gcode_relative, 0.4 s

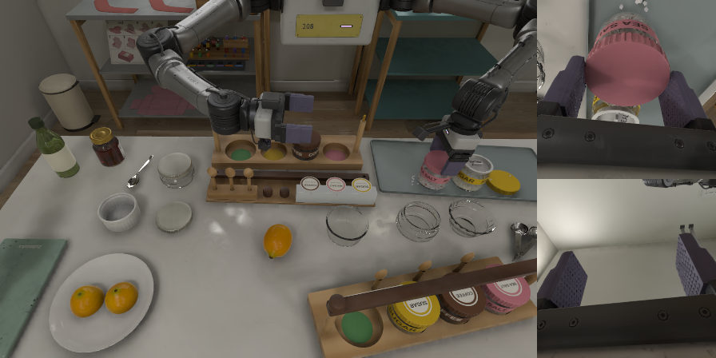R 595 -107 248, 11 99 0, -99 11 0, 94. L 548 262 88, 0 0 -100, -100 4 0, 78. Base. Camera 1133 -179 646, -68 -1 -74, -1 100 -1

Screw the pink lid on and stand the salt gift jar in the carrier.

T2 G91 G1 X1.9 Y-1.0 Z0.5 A-0.2 B0.3 C-46.3 S67.5
